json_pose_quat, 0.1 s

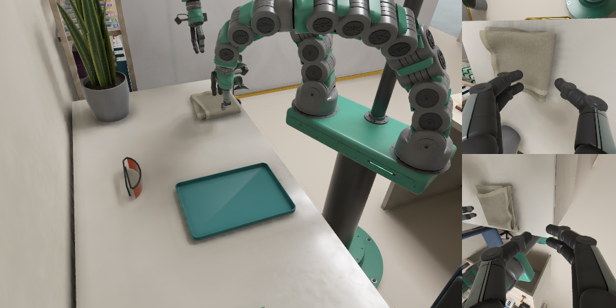R 287 -638 132, 16 39 -91, -35 -83 -42, 22, tips 0 -20 146, 12 19 147, -12 19 146. L 426 -359 76, -13 -31 -94, 36 87 -34, 50, tips 0 34 146, 12 -33 146, -12 -33 147. Camera 1120 437 692, -53 -57 -63, -73 68 0
{"right": {"position": [0.287, -0.638, 0.132], "rotation": [0.213, -0.957, 0.193, -0.042], "gripper": 0.022, "thumb": [0.000, -0.020, 0.146], "index": [0.012, 0.019, 0.147], "middle": [-0.012, 0.019, 0.146]}, "left": {"position": [0.426, -0.359, 0.076], "rotation": [0.035, -0.193, -0.966, 0.169], "gripper": 0.050, "thumb": [0.000, 0.034, 0.146], "index": [0.012, -0.033, 0.146], "middle": [-0.012, -0.033, 0.147]}}

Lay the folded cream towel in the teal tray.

{"right": {"middle": [-0.012, 0.020, 0.147]}, "left": {"position": [0.426, -0.361, 0.069], "rotation": [0.034, -0.193, -0.966, 0.170]}}
